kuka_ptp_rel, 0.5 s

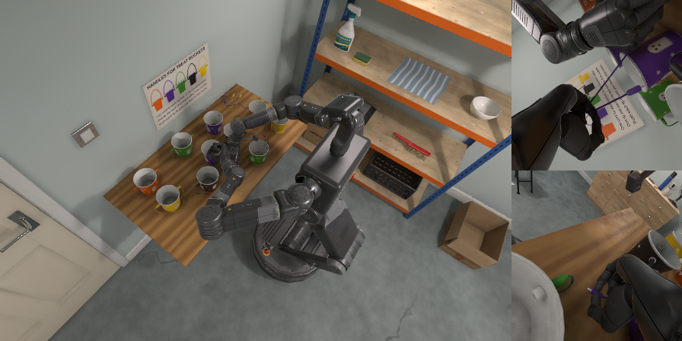R joints 71 10 -88 68 106 -62 -61, 435 75 816, -5 -2 -100, -34 94 0, 0, tips 18 36 106, 19 54 109, 6 45 62, -10 43 56, -22 42 51. L joints 94 57 -122 127 -31 -53 31, 520 181 1008, 96 25 -12, -26 97 0, 0, tips 17 -40 106, 19 -50 107, 7 -45 63, -10 -43 56, -22 -42 51. Torso joints 303. Base. Camera -79 730 2143, 26 -45 -85, -80 -60 7

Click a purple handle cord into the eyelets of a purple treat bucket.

R: PTP_REL {A1 -1.44, A2 -0.60, A3 -0.03, A4 -1.69, A5 -0.50, A6 0.48, A7 -1.48}
R: GRIP(0.2)
L: PTP_REL {A1 -0.35, A2 -0.01, A3 0.01, A4 -0.19, A5 -0.41, A6 0.00, A7 0.19}
